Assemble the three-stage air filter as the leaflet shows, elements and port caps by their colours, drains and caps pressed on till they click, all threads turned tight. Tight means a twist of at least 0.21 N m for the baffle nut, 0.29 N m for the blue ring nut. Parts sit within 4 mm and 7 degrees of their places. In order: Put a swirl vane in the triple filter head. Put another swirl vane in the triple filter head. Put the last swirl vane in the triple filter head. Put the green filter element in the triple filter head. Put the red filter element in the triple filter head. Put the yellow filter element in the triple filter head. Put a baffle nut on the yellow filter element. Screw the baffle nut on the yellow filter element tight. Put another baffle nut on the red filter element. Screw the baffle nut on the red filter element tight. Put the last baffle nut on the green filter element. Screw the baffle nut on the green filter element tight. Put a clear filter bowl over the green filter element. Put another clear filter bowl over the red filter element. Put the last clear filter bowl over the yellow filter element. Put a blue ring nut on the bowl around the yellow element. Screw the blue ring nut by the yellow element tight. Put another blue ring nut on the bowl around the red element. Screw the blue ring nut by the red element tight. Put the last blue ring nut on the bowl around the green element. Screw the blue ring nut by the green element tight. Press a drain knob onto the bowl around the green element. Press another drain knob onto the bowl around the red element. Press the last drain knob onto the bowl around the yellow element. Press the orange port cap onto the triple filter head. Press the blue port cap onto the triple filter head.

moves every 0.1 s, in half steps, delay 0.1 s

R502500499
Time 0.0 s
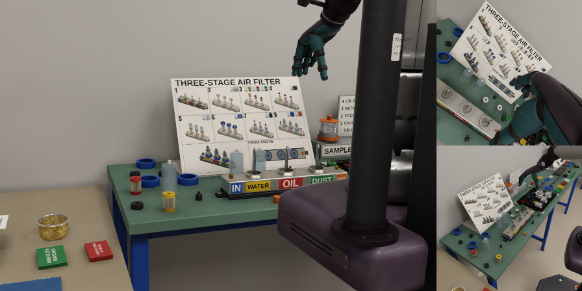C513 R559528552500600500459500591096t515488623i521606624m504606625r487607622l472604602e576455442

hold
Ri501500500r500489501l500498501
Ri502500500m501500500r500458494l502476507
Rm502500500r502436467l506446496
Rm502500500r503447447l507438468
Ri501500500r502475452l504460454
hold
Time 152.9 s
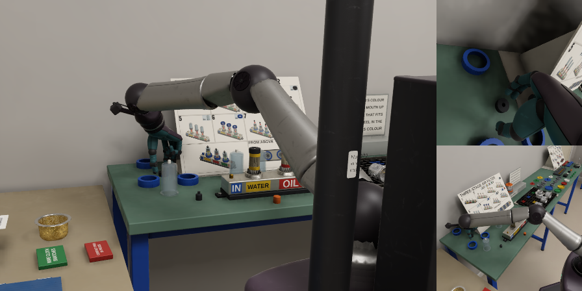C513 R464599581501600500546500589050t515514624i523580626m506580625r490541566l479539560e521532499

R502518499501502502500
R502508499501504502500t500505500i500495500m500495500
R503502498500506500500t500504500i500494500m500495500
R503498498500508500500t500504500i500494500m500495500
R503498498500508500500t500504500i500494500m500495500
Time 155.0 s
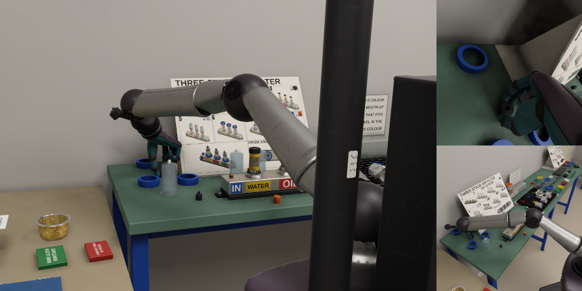C513 R464601581501600500556500583020t515528624i524562625m505564625r490541559l479540554e517537499

R503418498
R503382498
R506352498r500501498l500501499
R515340496498498501500
R535358493498484501500e535448486
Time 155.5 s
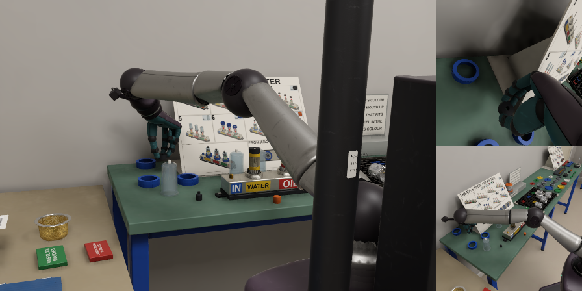C513 R464582581501600500556500583020t515528624i524562625m505564625r490542557l478541552e516533496

R558388490498470501500e582412482
R585420485500454500500e631382477
R604442480501442502500
R622460474501432502500
R642476468500428500500
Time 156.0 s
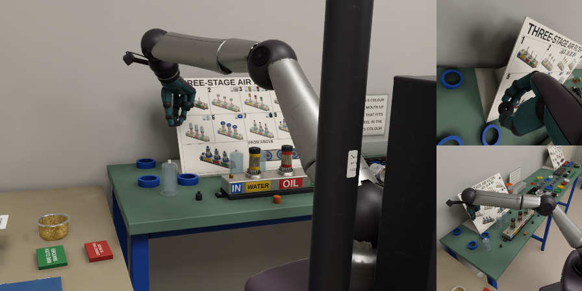C513 R477562580500600500533500594020t515528624i524562625m505563625r490542556l478541551e540512491

R660488465500426500500
R669498463500428500500e665434416
R671506463500428500500e648452413
R667510464500426500500e622466416
R667512467500424500500e615484429
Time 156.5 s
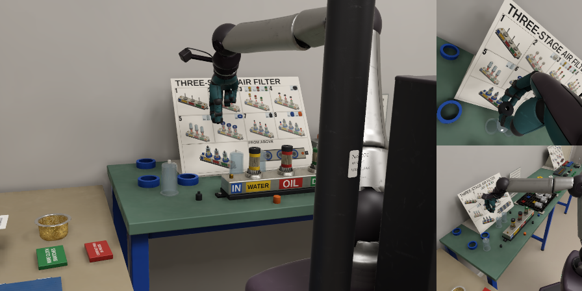C513 R509561573501600500483500599020t515528624i524562625m505563625r490542556l478541551e571498474

R666512470500424503500e626506451
R668512471500422503500e645532471
R672510471500418503500e660556488
R675508468500416503500e662578496
R671510469500420503500
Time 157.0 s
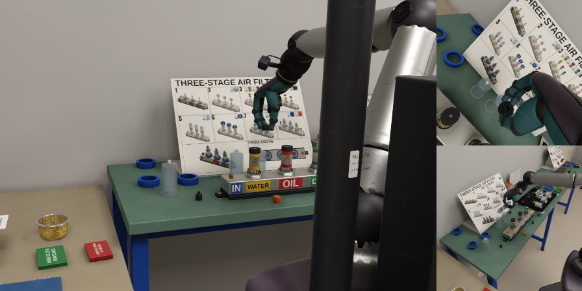C513 R542564567501600500435501576020t515528624i524562625m505563625r490542556l478541551e599504467

R661514469500428503500
R627520475500442503500
R587524481498458501500
R547522489498474501500
hold
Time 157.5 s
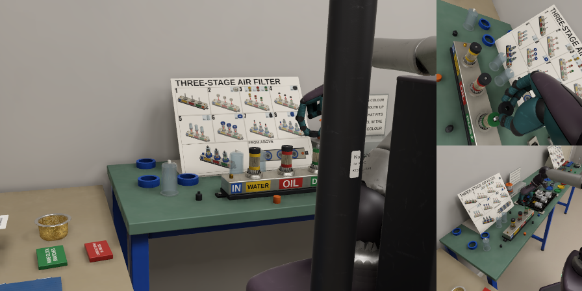C513 R568568562500600501409500542020t515528624i524562625m505563625r490542556l478541551e616516468

hold
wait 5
R498498497
hold
hold
hold
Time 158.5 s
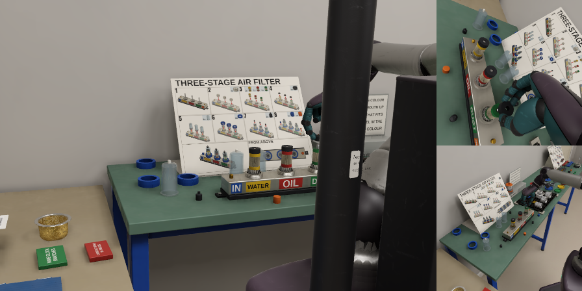C513 R569569562500600500408500539020t515528624i524562625m505563625r490542556l478541551e617517468

hold
R498502497
R495506496
R495510496
R495512496
R498514497
R499514496
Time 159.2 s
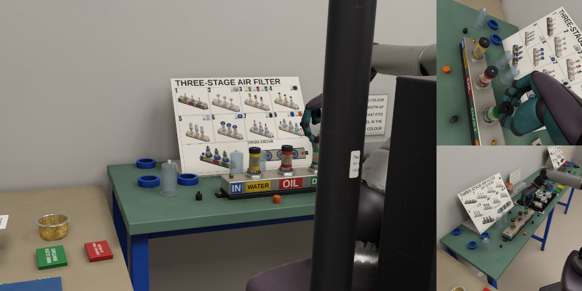C513 R569571561500600500408500539020t515528624i524562625m505563625r490542556l478541551e617518468

R500512497
R500512497
R499512498
hold
hold
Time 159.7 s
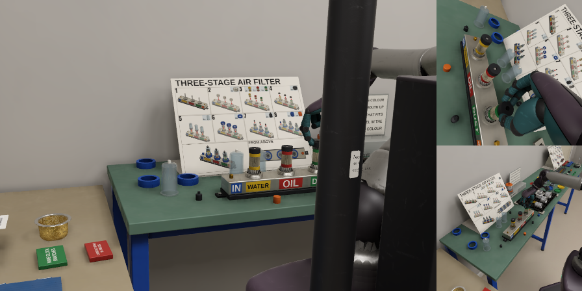C513 R569574561500600500408500539020t515528624i524562625m505563625r490542556l478541551e617518469

hold
R499500498500520500500
R499500498500546500500
R499500498500582500500
R500500500502610499500
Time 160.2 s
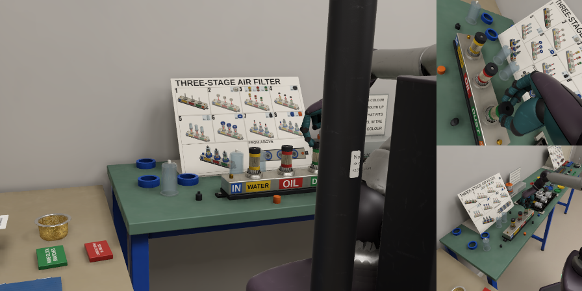C513 R569574561500600500418500557020t514528624i524562625m505563625r490542556l478541551e614513464

R500502500500630497500
R500502500502636499500e324388436
R502502499502630499500
R503500498503622500500
R503500498503614500500
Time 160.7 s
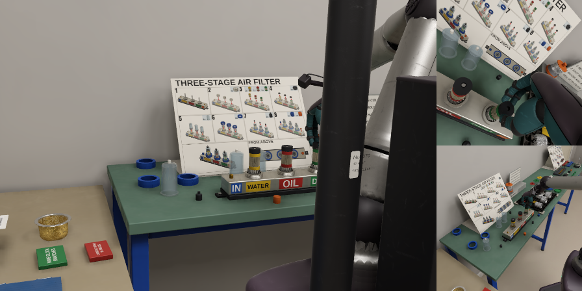C513 R568574562500600498491502600019t514528624i524561625m505563625r490542556l478541551e584493452

R503500498503610500500
R503500498502612499500e437496523
R503500498502618499500i498487496m501490497r499501500l500501500
R503500498500628497500
R503500498500636497500
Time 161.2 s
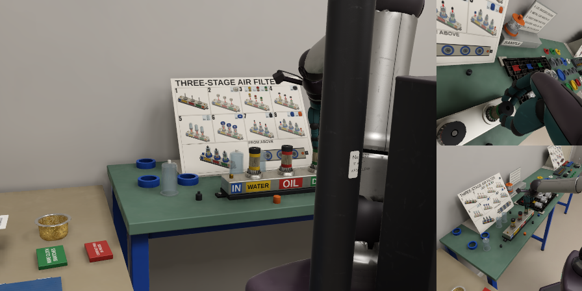C513 R569574562498600500565502576020t514528624i524562626m507564625r490543556l478542551e570491457

R503500498499640496500e476538610
R503500498499642496500
R502502496498642497500
R502502496498644497500t505523492i497488495
R501502494496632498500e480568612
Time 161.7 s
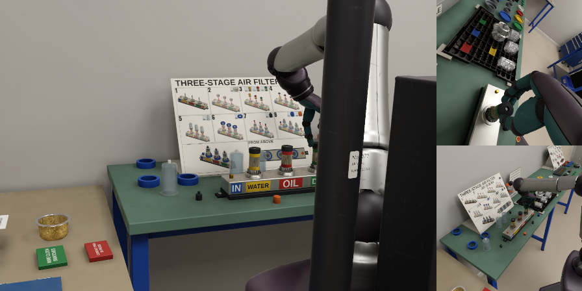C513 R569574562499600502599501490020t513527624i524561625m507563625r489543556l478542551e565500478

R499502496496610498500
R499500496496578498500t502512497i499494498m499495498
R496500495t499500500i501500500m500500501
R496500495497514500500t499498500i500502500m500502500
R496500495498496501500t499496500i500504500m501504500
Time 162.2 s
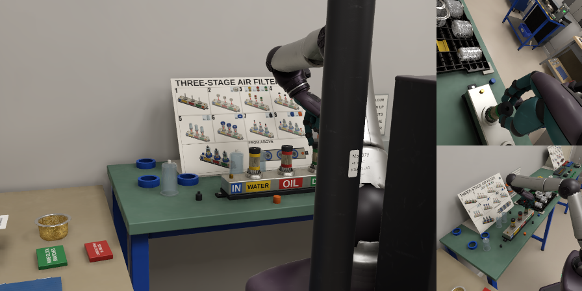C513 R569574562501600500581500442023t514526624i525562625m507565626r489543556l478542551e563508490

R498502497498478501500t500494500i500510500m500507499r500499502l500499501
R498502497498458501500t501495500i499510500r500500504l501498505
R500502497500430500500t501499500i499507500m499504500r500499504l500499503
R500500497500398500500t501501500i499501500r500498507l501499505e518448423
R500498497500374500500l501499504
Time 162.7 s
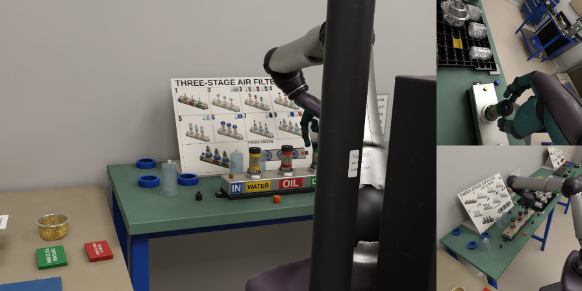C513 R569575562500600500596500472036t514521624i524573625m507571625r490541561l478540555e564503483

R500498497500360500500
R499498496502354499500r500500502l501499502
R499498496502352499500
R499498496502356499500l500500501
R499498496502366499500e527476411
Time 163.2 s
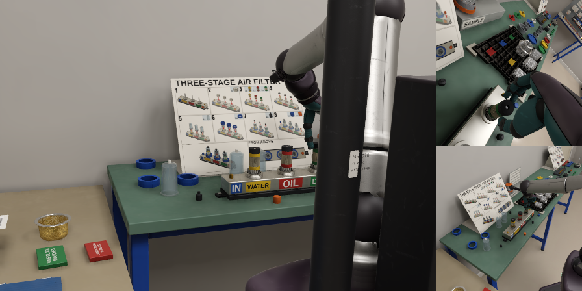C513 R569575561499600499576501565034t514522624i523571625m506571625r490540566l479539559e568492461

R500498497503378500500
R502498499503386500500
R503496500504392502500
R504496502504394502500e588516490
R504496502504394502500
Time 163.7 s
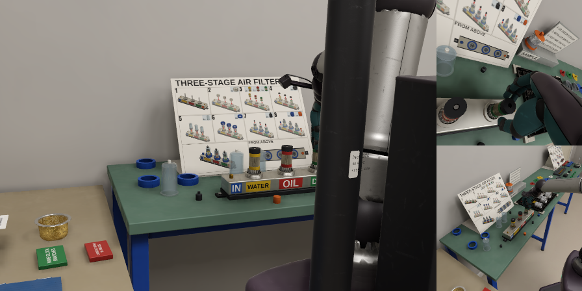C513 R568575561501600498507502600034t514522624i523571625m506571625r490540566l478539559e577491452

R504494502502384503500
R504492502502372503500e685590539
R504490502504362505500
R506490501502356506500
R506492501501352504500
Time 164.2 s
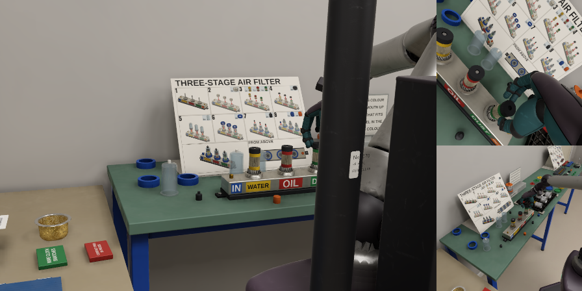C513 R569575561502600499428502569034t514522624i523571625m506571625r490540566l478539559e609508460

R506496501500350503500
R503500500498350504500
R502502499497352502500t501501500i500499500m500499500
R500502497497366502500t501505500i500495500m500495500
R500502497497388502500
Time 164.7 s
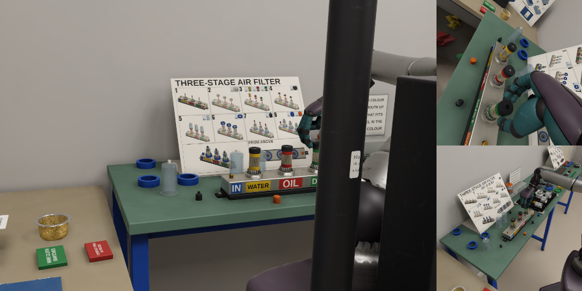C513 R569574562501600501403501476032t515523624i523570625m506570625r490540566l478539559e614530486

R499500496496420501500t500505500i500495500m500495500
Rt500504500i500495500m500495500
Rt500504500i500495500m500495500
Rt500501500i500499500m500499500
R500500497500498500500t500510497i499496498m500496498r500500499l501500499
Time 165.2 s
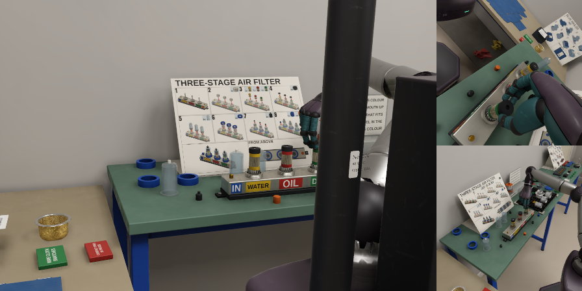C513 R569574562500600500417500445023t516527625i524565626m506565626r490540566l478539559e608534495

Rt501519494i499492497m500493496r500500497l501500497
Rt501519494i499491497m500492496
Rm500492496r500500497
R500498497500514500500t502528489i498486495m499487494r500500497l501501498
R500498497500536500500t503532486i497484494m499485493l501501498e528492471
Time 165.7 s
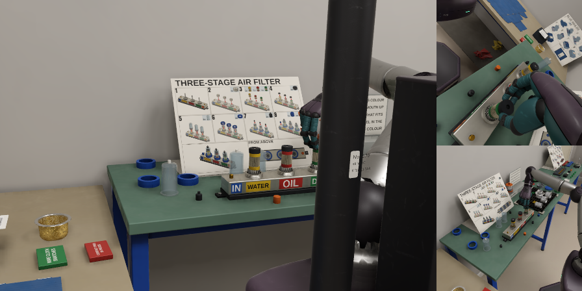C513 R569575562500600500416500445020t516529624i524564625m506564625r490540562l479539556e608534495

R500498497500572500500t503533485i497483494m499484493r500500497l500501498
R499498496500606500500t504534485i497482494m499483493r500501497l500500498
R499498496500632500500l500500498
R499498496501646502500t505535484i497481493m500482492r500501497l500501498e529406358
R500498497501652502500l500501498
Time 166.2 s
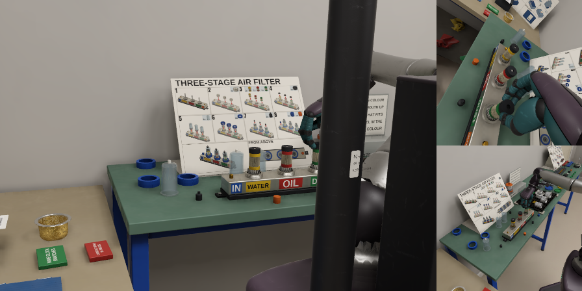C513 R569575562501600499401501512019t515530624i524564625m505564625r490541558l479540553e617524477

R500498497503652500500
R499500496503654500500r500501499l500501499
R499500496503654500500
R499500496503644500500
R500500497503632500500
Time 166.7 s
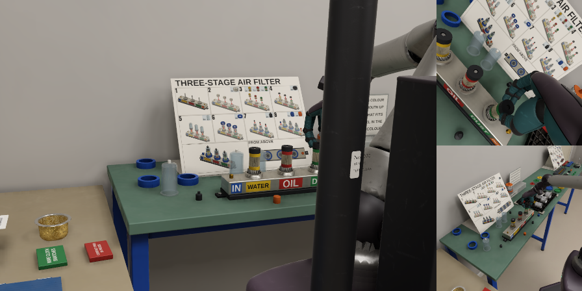C513 R569575561500600498460502592019t515530624i523564625m506564625r490542556l478542551e596498455

R500500497503618500500
R499498496502612499500e380468489
R499498496502608499500
R500498497503612498500
R500498497502616496500
